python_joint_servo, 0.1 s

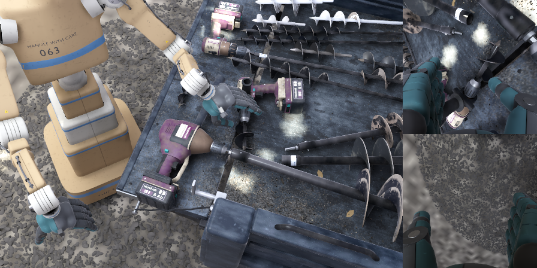R joints 51 13 57 15 -105 -83, 662 -241 33, 0 0 -100, 0 100 0, 156, tips 0 -96 181, 43 93 184, 14 93 184, -14 93 184, -43 93 184. L joints 24 35 104 -2 -107 85, 566 519 139, 31 58 -75, 4 -80 -60, 95, tips 0 51 180, 43 -70 193, 14 -70 193, -14 -70 193, -43 -70 193. Torso joints 478. Camera 1325 -66 1581, -44 25 -86, 45 89 2
right.servo_j([0.897, 0.236, 0.993, 0.265, -1.834, -1.440])
right.gripper.move(0.156)
right.move_thumb(0.000, -0.096, 0.181)
right.move_index(0.043, 0.093, 0.184)
right.move_middle(0.014, 0.093, 0.184)
right.move_ring(-0.014, 0.093, 0.184)
right.move_little(-0.043, 0.093, 0.184)
left.servo_j([0.420, 0.603, 1.823, -0.043, -1.870, 1.480])
left.gripper.move(0.095)
left.move_thumb(0.000, 0.051, 0.180)
left.move_index(0.043, -0.070, 0.193)
left.move_middle(0.014, -0.070, 0.193)
left.move_ring(-0.014, -0.070, 0.193)
left.move_little(-0.043, -0.070, 0.193)
torso.move(0.478)

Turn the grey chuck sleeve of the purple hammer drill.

left.servo_j([0.456, 0.629, 1.761, 0.030, -1.901, 1.352])
left.gripper.move(0.098)
left.move_index(0.043, -0.073, 0.191)
left.move_middle(0.014, -0.073, 0.191)
left.move_ring(-0.014, -0.073, 0.191)
left.move_little(-0.043, -0.073, 0.191)
